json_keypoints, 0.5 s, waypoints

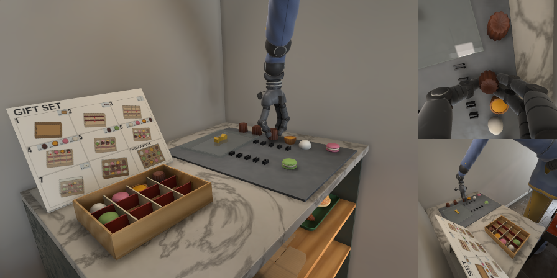R -150 -1065 911, 0 -1 -100, -94 -34 0, 29, tips 0 -26 176, 15 28 178, -15 24 177. Base. Camera 308 -107 1225, -18 -94 -30, -98 21 -6
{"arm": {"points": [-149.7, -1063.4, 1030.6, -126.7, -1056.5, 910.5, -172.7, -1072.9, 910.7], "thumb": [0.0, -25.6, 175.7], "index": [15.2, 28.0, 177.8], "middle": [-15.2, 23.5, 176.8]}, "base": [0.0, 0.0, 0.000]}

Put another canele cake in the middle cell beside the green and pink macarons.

{"arm": {"points": [-149.8, -1063.6, 1060.6, -133.6, -1059.0, 940.5, -165.8, -1070.4, 940.6], "thumb": [0.0, -13.6, 172.4], "index": [15.2, 15.0, 174.7], "middle": [-15.2, 16.5, 175.4]}, "base": [-0.1, -0.2, 0.000]}
